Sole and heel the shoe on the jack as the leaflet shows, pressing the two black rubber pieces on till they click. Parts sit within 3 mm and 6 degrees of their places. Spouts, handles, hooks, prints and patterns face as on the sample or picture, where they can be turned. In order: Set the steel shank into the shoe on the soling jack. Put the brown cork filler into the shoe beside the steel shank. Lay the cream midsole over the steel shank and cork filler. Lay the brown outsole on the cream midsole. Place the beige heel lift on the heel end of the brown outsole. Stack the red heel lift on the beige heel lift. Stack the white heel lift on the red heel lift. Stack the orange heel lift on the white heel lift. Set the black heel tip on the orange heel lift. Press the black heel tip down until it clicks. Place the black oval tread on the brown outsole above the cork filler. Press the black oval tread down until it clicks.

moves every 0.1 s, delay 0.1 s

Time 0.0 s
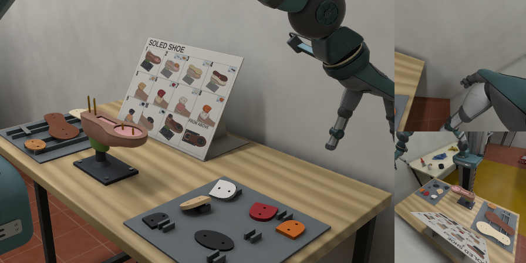C522 R567570418500600501599500516096t515488623i521606624m504606625e462476396

hold
R497500507500499500500
R492500518500496500500
R484499534500493500500
R476499550500490500500
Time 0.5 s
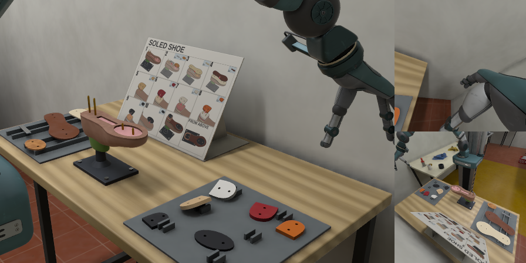C522 R564570425500600500598500521096t515488623i521606624m504606625e460475398

R470499560500488500500
R465499562500487500500
R461499561500487500500
R459499559500487500500
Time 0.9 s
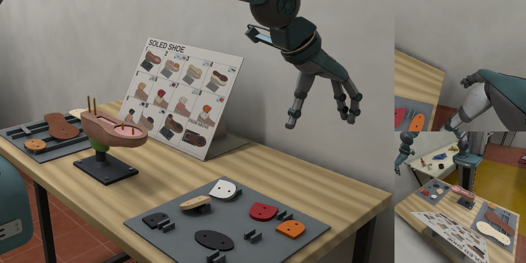C522 R550569448500600500593500538096t515488623i521606624m504606625e454473405

R456499557500487500500
R453499555500487501500
R451498552500487501500
R450499549500487500500
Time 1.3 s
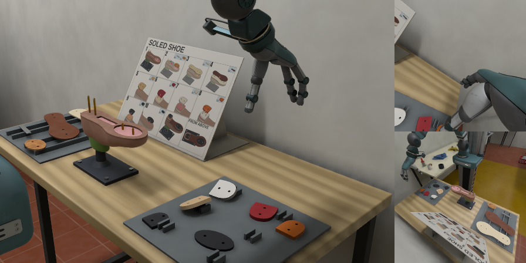C522 R532569470500600500584500554096t515488623i521606624m504606625e447471410

R448499546501487500500
R446499543501487500500
R444499540500487501500
R443499537500487501500
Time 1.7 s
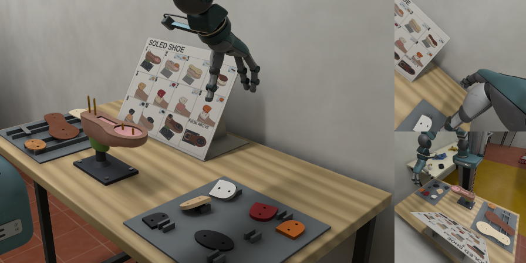C522 R511569486500600500572500569096t515488623i521606624m504606625e439468412

R442499534500487501500
R441499531500487500500
R440499528500487500500
R439499524500487500500
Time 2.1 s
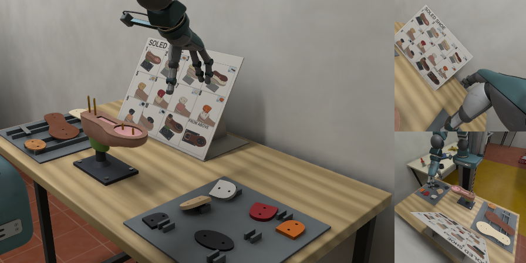C522 R488568498500600500558500581096t515488623i521606624m504606625e432467413

R438499521500487501500
R438499518500487501500
R438499515500487501500
R438499512501487500500
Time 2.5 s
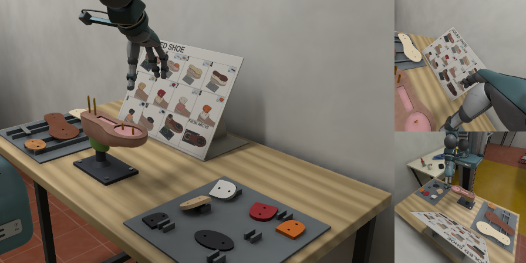C522 R464568505500600500542500591096t515488623i521606624m504606625e425465412

R438499508501487500500
R439499505500487501500
R439499502500487501500
R439499500500487501500
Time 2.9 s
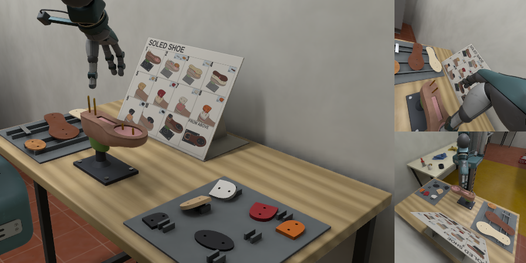C522 R440568507500600500525500597096t515488623i521606624m504606625e419464409

R440498497500487501500
R441499493500487501500
R442499490500487501500
R443499488500487501500
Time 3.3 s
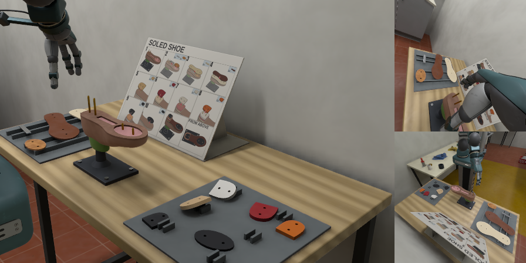C522 R418567505500600501506499600096t515488623i521606624m504606625e415462404

R445499486500487501500
R447499484500487500500
R455499484499489500500
R466499487499492501500
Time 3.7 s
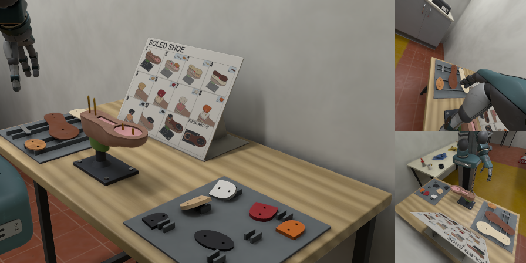C522 R398567498500600500489500599096t515488623i521606624m504606625e413462400

R479500492500495501500
R489500496
hold
hold
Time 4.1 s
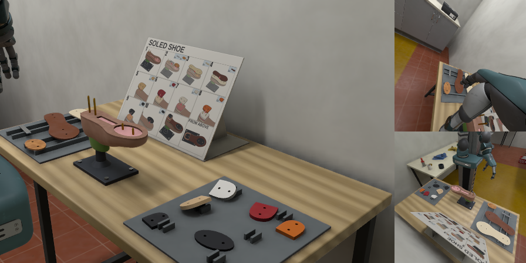C522 R393567496500600500484500599096t515488623i521606624m504606625e412462398

hold
R500500500
hold
Ri499500500m500491500
Ri497500500m500470494
Ri495500500m501447474
Ri495500500m502449453
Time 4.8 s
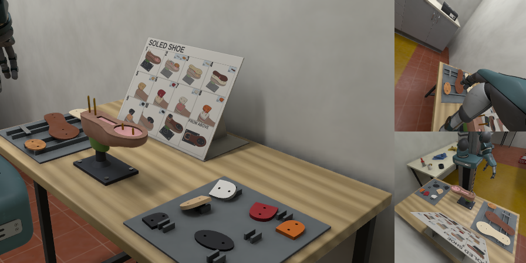C522 R392567496500600500484500599092t515488623i519606624m504585623e412462398

Rm502470457
Rm501490475
Rm501499492
Rm500499497
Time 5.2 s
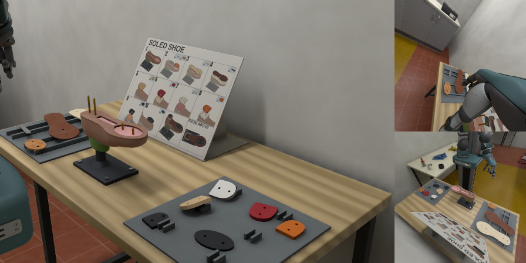C522 R392567496500600500484500599072t515488623i515605624m506544576e412462398

hold
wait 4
B500500498
B500500493
B500500486
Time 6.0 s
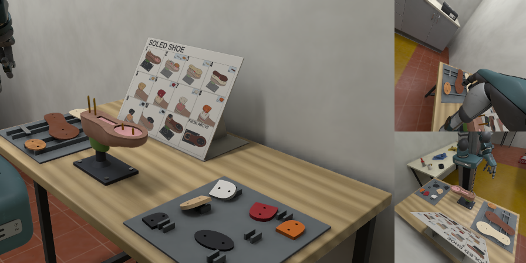C522 R393567496500600500485500599071t515488623i515605624m506543574e412462398

B501500478
R501500500 B501500471
B501500464
B501500458
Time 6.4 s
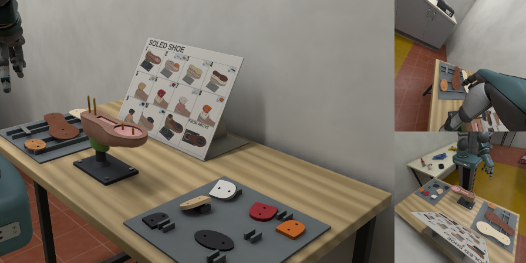C522 R401567497500600500491500600071t515488623i515605624m506543574e414462398

B502500452
B502500447
R501500500 B502500441
B502500436
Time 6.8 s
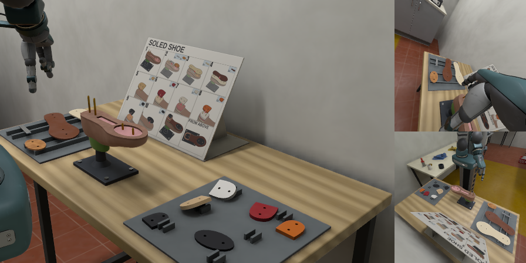C522 R418567497500600500505500600071t515488623i515605624m506543574e417462396

B502500431
B502500426
B502500422
B502500419
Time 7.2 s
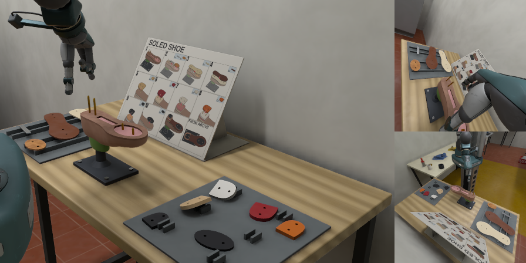C522 R442567492500600500525500597071t515488623i515605624m506543574e422462394

B503500417
R501500499 B503500414
B503500412
B502500410
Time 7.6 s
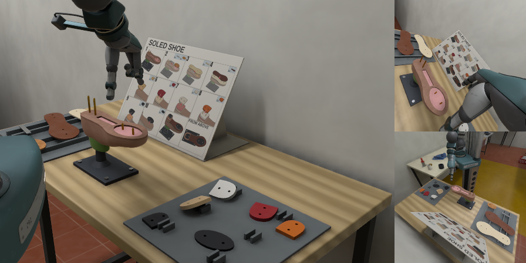C522 R469567479500600500547500588071t515488623i515605624m506543574e426462389

R500499500500500500500 B503500410
B503500409
B503500409
B502500410
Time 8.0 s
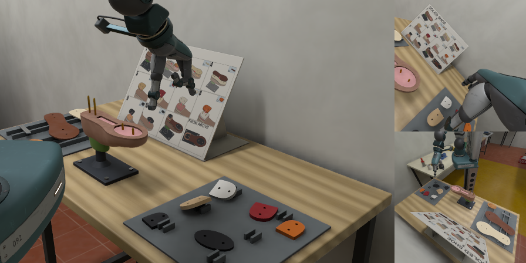C522 R494567460500600500568500573071t515488623i515605624m506543574e429462384

B503500412
B503500414
B503500416
B502500419
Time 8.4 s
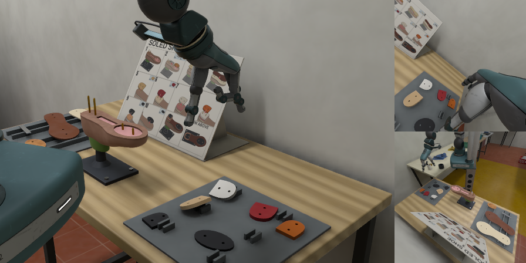C522 R512567436500600500584500554071t515488623i515605624m506543574e430462378

B502500423
B502500427
B503500432
B502500437
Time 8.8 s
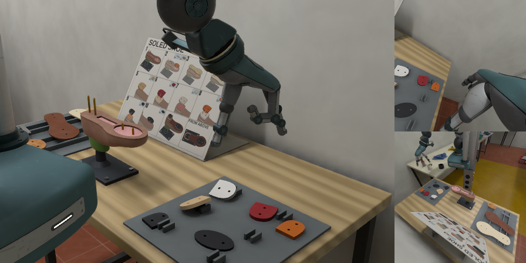C522 R523567411500600500594500535071t515488623i515605624m506543574e430462373

B502500442
B502500447
B502500453
R500500500 B501500459
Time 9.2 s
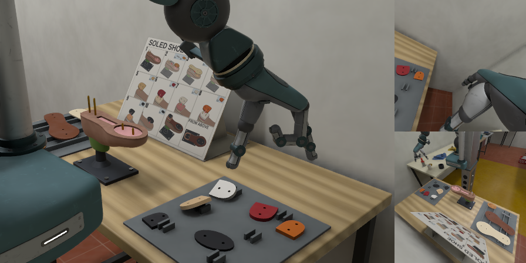C522 R527567392500600500598500519071t515488623i515605624m506543574e430462369

B501500466
B501500473
R500500500 B501500480
B500500487
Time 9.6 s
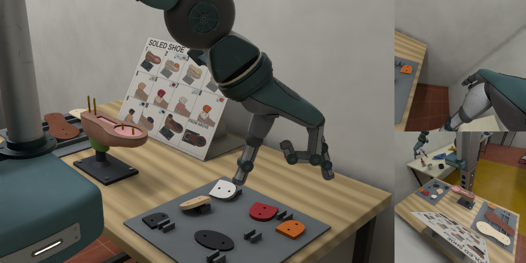C522 R528567381500600500600500510071t515488623i515605624m506543574e429462367

R500500501
B498500499
B493500500
B486500501
